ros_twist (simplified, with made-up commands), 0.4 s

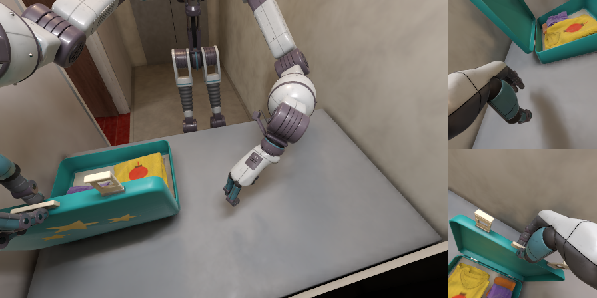R 923 -370 385, -26 -1 -97, 96 5 -26, 6, tips 21 44 153, 30 70 155, 6 71 155. L 819 26 116, -1 1 -100, -49 87 1, 63, tips 21 -16 153, 30 -99 155, 5 -99 154. Base. Camera 1121 -112 690, -63 15 -76, 22 98 2

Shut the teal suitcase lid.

right_twist: {linear: {x: 0.000, y: 0.000, z: 0.000}, angular: {x: 0.00, y: 0.00, z: 0.00}}
right_gripper: {position: 0.000}
right_thumb: {thumb_x: 0.003, thumb_y: 0.024, thumb_z: -0.009}
right_index: {index_x: -0.001, index_y: -0.019, index_z: -0.010}
right_middle: {middle_x: 0.000, middle_y: -0.015, middle_z: -0.005}
left_twist: {linear: {x: 0.000, y: 0.000, z: 0.000}, angular: {x: 0.00, y: 0.00, z: 0.00}}
left_gripper: {position: 0.062}
left_thumb: {thumb_x: 0.000, thumb_y: 0.000, thumb_z: 0.000}
left_index: {index_x: 0.000, index_y: 0.000, index_z: 0.000}
left_middle: {middle_x: 0.000, middle_y: 0.000, middle_z: 0.000}
cmd_vel: {linear: {x: 0.000, y: 0.000}, angular: {z: 0.000}}
